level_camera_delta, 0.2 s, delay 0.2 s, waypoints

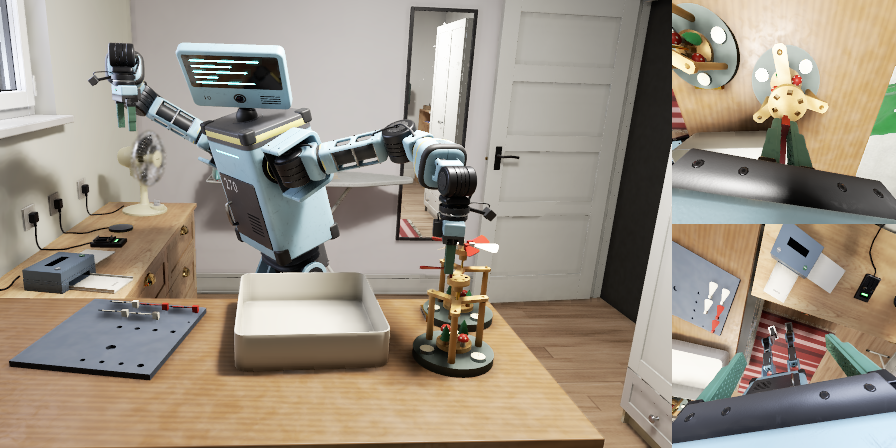R -641 176 1706, 0 100 0, -58 0 82, 110. L 282 433 1218, 0 100 0, -14 0 -99, 10. Base. Camera 666, 1 27 96, 100 -3 0

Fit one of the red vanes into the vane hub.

R500500500500500500500 L500500502500510500490 B501500500
